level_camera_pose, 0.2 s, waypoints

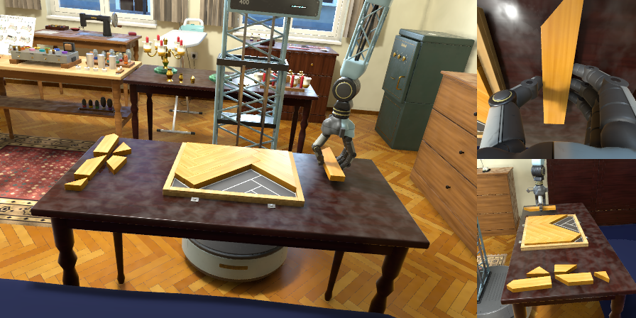R 394 562 1207, 0 100 0, 100 0 -2, 46, tips 0 -36 176, 30 34 178, 0 34 178, -30 34 178. Camera 612, 4 43 90, 100 -8 0
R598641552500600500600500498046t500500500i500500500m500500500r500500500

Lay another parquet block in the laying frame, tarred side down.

R593633550502600501600498510032t500514497i500492498m500492498r500492498
